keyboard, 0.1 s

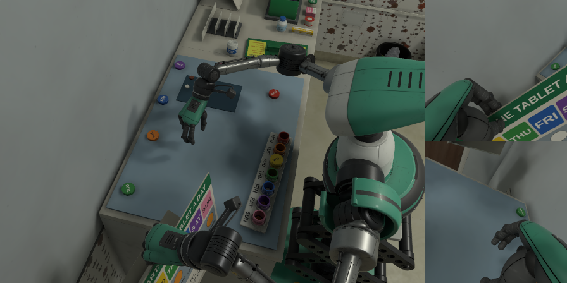R -29 1082 859, 6 100 -3, -57 1 -82, 55, tips 15 12 124, 24 82 125, 6 82 125, -10 40 66, -21 39 59. L -81 807 325, -12 99 6, 89 14 -43, 0, tips 14 -39 124, 23 -53 125, 5 -53 124, -10 -43 56, -22 -42 51. Base. Camera 1172, 2 79 61, 100 -2 0

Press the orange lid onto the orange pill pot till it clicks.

R> a15 w4 e4 j1
